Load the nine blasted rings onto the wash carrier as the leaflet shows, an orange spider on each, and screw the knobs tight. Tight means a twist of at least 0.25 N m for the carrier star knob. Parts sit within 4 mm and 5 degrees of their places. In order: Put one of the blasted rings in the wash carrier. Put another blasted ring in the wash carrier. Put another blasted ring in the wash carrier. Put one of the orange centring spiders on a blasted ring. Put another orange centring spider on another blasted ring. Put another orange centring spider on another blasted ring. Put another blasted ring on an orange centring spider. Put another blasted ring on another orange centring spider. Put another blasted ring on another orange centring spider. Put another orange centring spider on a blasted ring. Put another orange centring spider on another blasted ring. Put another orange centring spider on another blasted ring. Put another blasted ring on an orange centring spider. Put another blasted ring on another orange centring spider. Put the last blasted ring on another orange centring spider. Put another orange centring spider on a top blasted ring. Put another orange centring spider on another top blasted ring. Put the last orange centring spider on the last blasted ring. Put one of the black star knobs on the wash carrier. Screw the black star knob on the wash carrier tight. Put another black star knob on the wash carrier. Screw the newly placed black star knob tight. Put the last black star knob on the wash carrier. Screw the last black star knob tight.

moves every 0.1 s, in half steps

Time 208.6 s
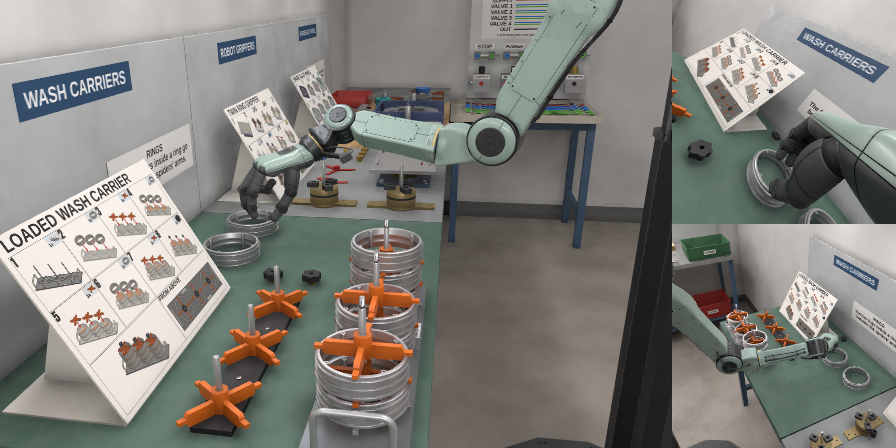C520 R460606570468594488413466465031t520531649i530581650m508582650r486549579e580561553

R470546530500490500500
R480542520500494500500
R492530509
R498518501
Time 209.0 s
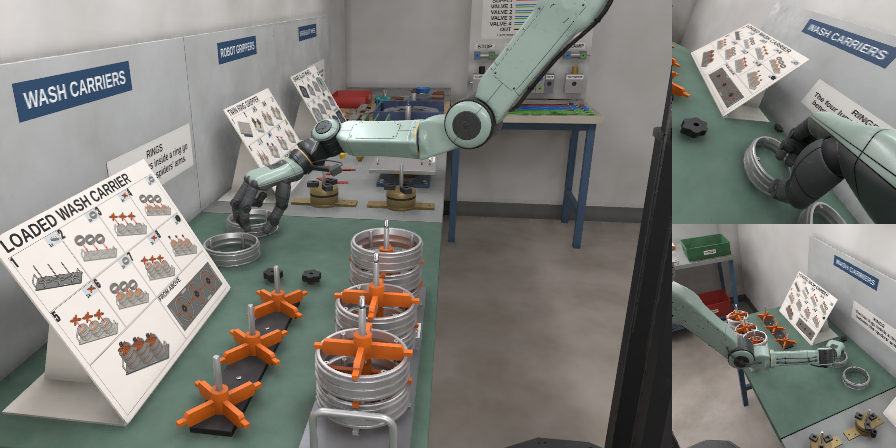C520 R456615575469594486415466461031t520531649i530581650m508582650r486549579e571555559

hold
hold
hold
hold
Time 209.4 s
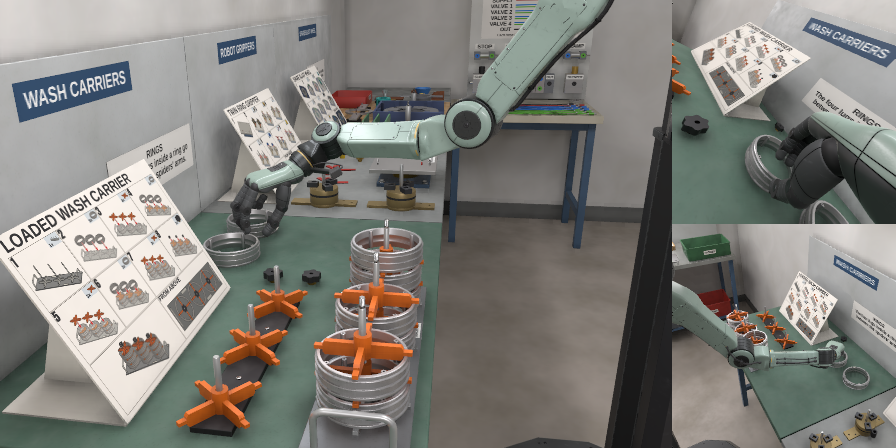C520 R456616575469594486414466461031t520531649i530581650m508582650r486549579e571555559

hold
R500512500t500503500i500497500m500499501
R500524500t500506500i500494500m500496501
R500528500t500506500i500494500m500495500
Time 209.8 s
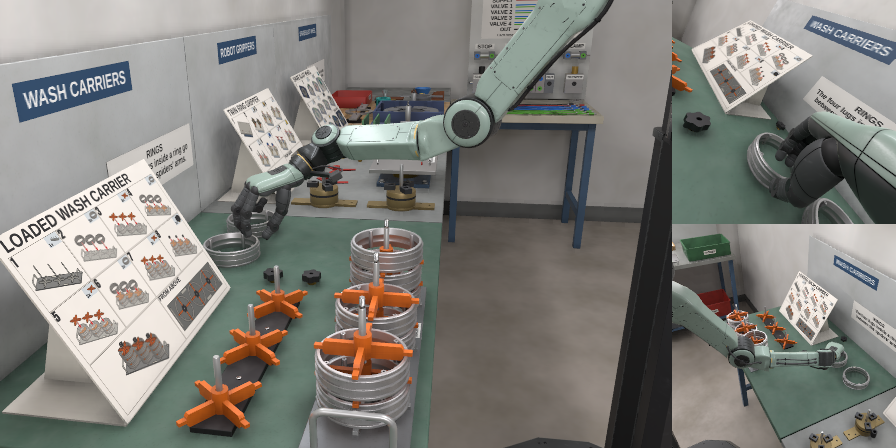C520 R456619575469594486414466461027t520534649i530578650m508581650r486549579e571555560

R500528500t500505500i500493500m500494500
R501522502t500505500i500493500m500494500
R500512500t500505500i500493500m500494500
R500506500t500505500i500493500m500494500
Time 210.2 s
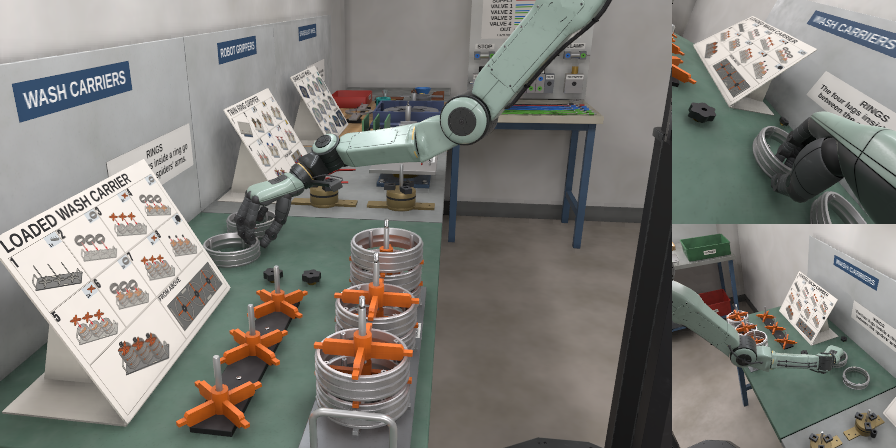C520 R456623575469594486414466461012t520540649i530570651m508573650r486549579e569554560

R500502500t500505499i500498499m500494499
Rt500502500m500494500
Rt500505498i500494498m500497498
Rt501514495i499489497m500494496r500500497
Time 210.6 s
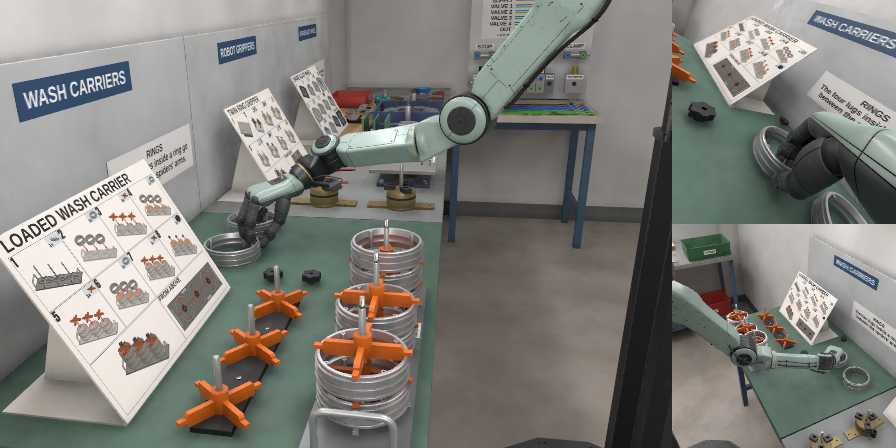C520 R456624575469594486414466461008t520542649i531569650m508569651r486549579e569553561

Rt502519493i498488496m499492495r500500496
hold
Rt502519494i497488496m499491496r500500497
Rt502520493i497487496r500500497
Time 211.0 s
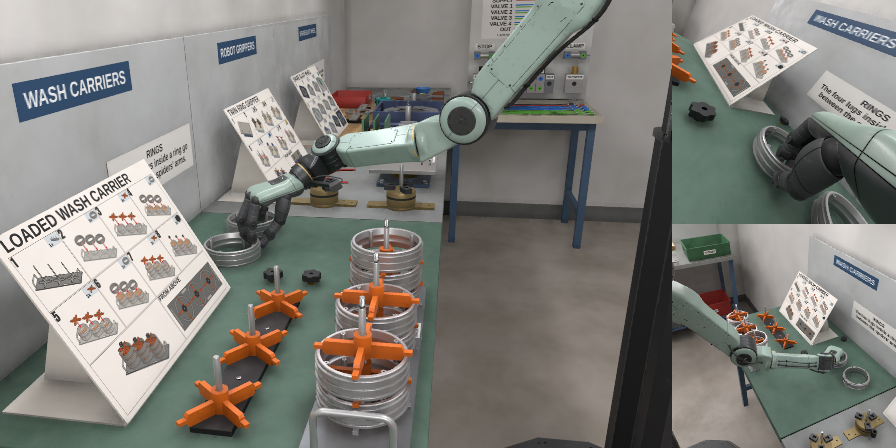C520 R456624575469594486414466461005t520544648i531567651m508569650r486549575e569553561

Rr500500497
R500500500m500490495r500501497
R500494500t502520492i497486494r500501497
R500486500t502521492i497485494m499488494r500501497
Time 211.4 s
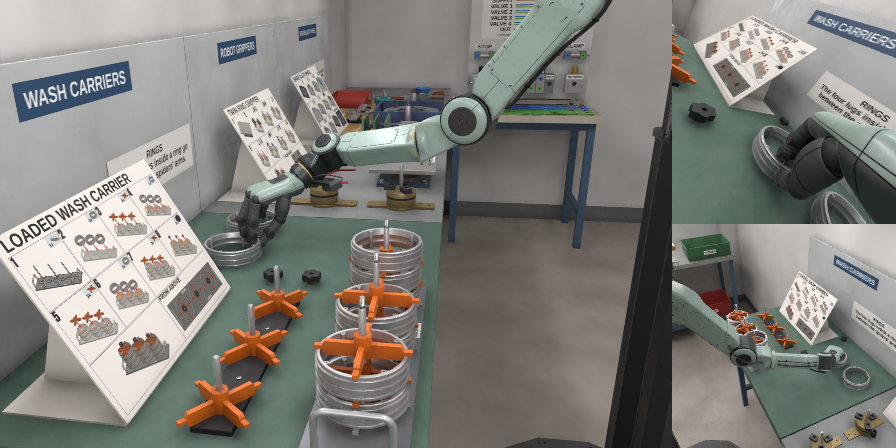C520 R456623575469594486414466461003t520546647i530567651m509569650r486550571e569554560

R498468501r500501497
R500452497
R511446484498502501500r500501498
R522448469498504501500
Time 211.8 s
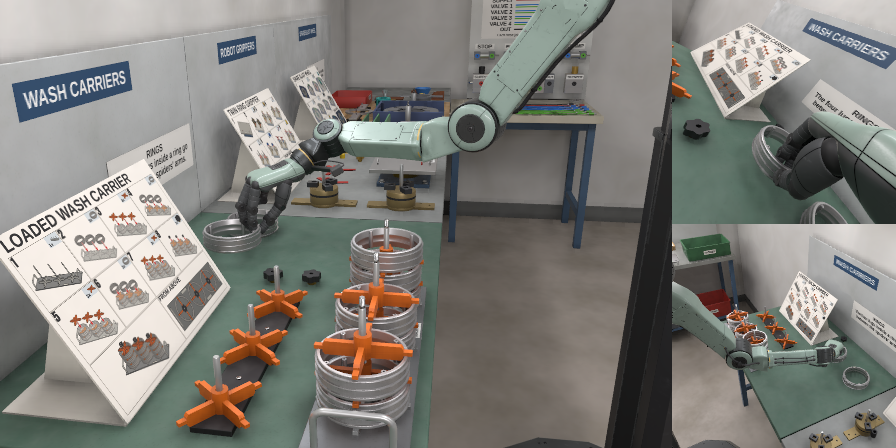C520 R457613573469594486414466462003t520546648i530567651m508569650r486551568e573557558

R529454456500508500500
R533460445500510500500
R537462439498510501500
R542460433498510501500
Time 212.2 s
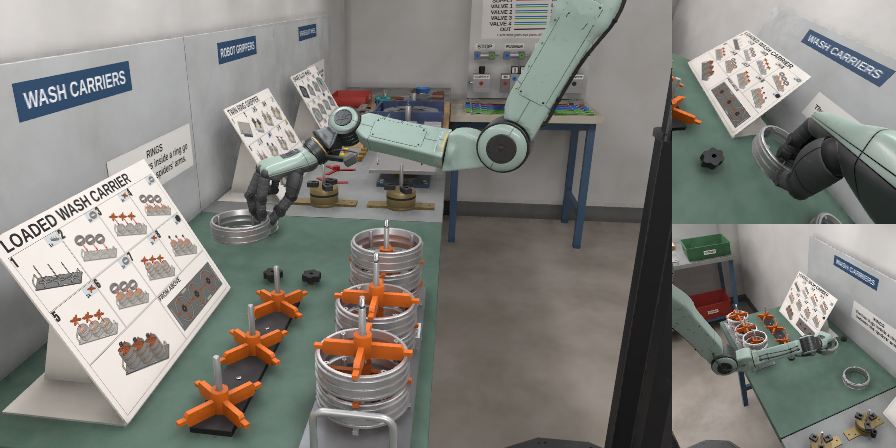C520 R465604561468594489411466469003t520546648i530567651m508569650r486551567e585565548

R549458425498512501500
R553458420498514501500
R555458416498514501500
R555460413498514501500
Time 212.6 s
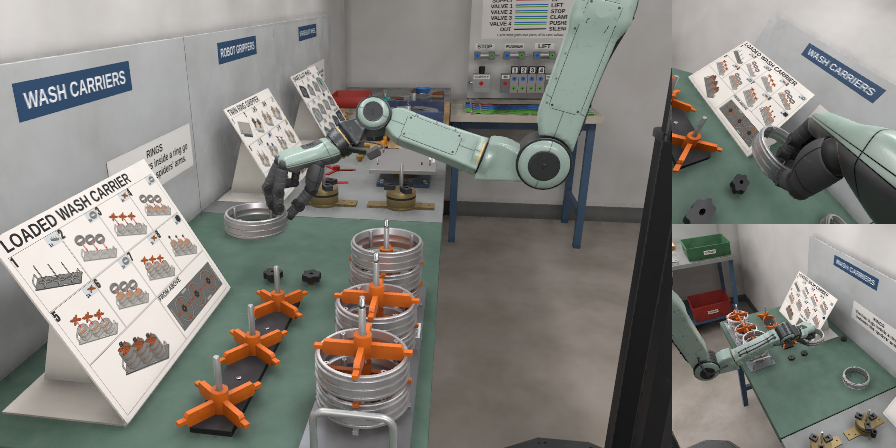C520 R477595543467594492408466479003t520546648i530567651m508569650r486551567e601571538

R555462413500514500500
R557464412500514500500
R557464412498514501500
R555466413498514501500
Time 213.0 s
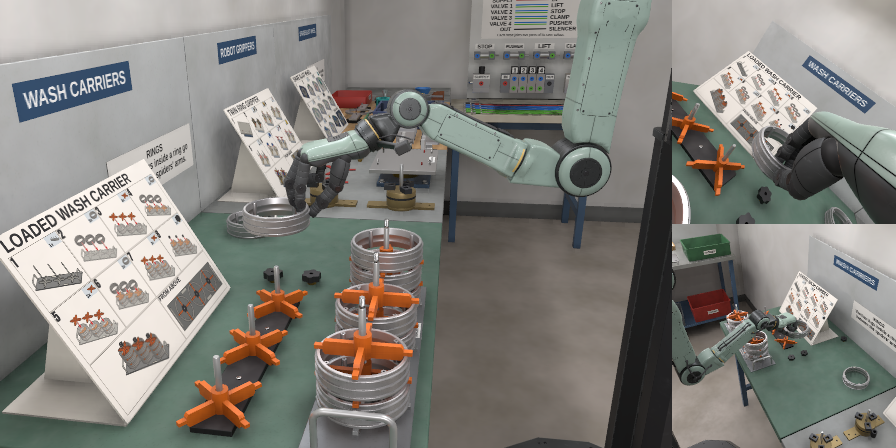C520 R489587524466594497406466490003t520546648i530567651m508569650r486551567e616573532

R555468416498514501500
R554470419500512500500
R551472421500512500500
R548474424498512501500t503520493m499487493r500501500
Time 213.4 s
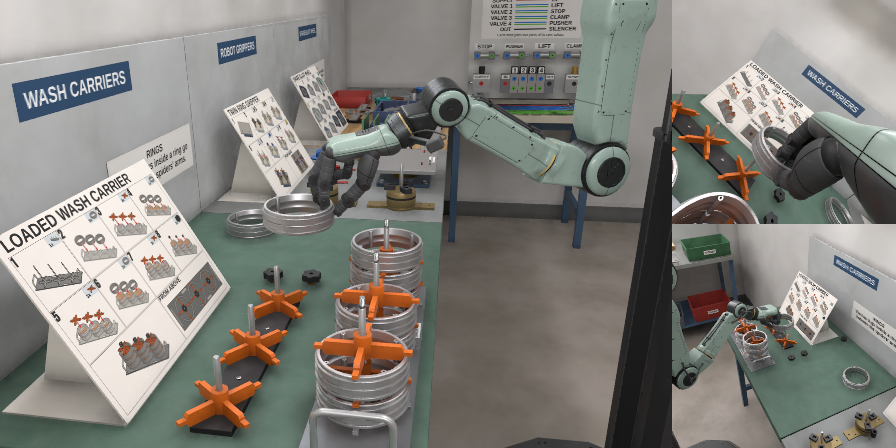C520 R501581506466594501406466500003t520546648i530567651m508569650r486551567e624573532

R548476424497512500500
R548478424499512498500
R548478424500512500500
R548478424500512500500
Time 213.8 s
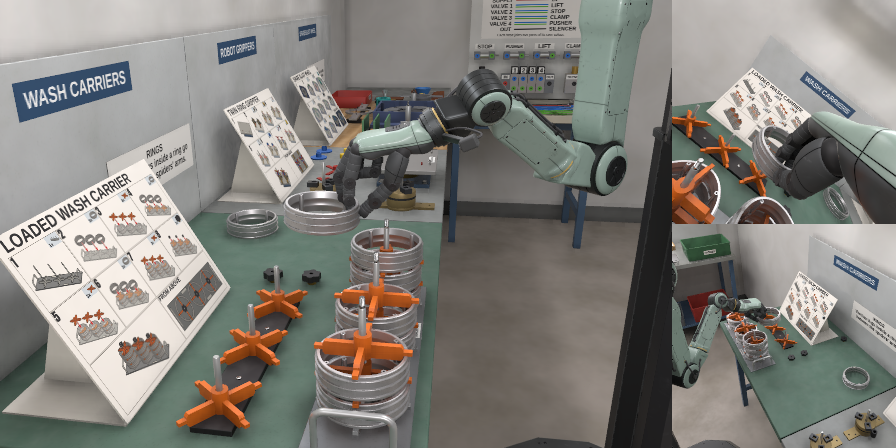C520 R512576489465594504407465510003t520546648i530567651m508569650r486552567e623573533

R548482424499512498500
R548484421500512497500
R550488420500512497500
R550492417500514497500
